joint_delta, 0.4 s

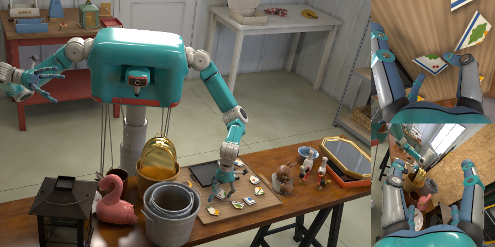R joints 8 49 26 116 131 -78 48, 352 -310 439, 20 98 -7, 98 -20 -5, 126, tips 0 -73 123, 72 0 123, 0 72 123, -72 0 123. L joints 22 40 -18 86 -136 95 68, 444 399 31, 0 1 -100, 64 77 1, 55, tips 0 34 123, 96 0 109, 0 -34 124, -96 0 108. Torso joints 500. Base. Camera 1856 43 1215, -85 10 -51, 5 99 11

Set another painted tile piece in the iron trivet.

L497495495489495487496487t500493500i500500500m500506500r500500500 B500500500
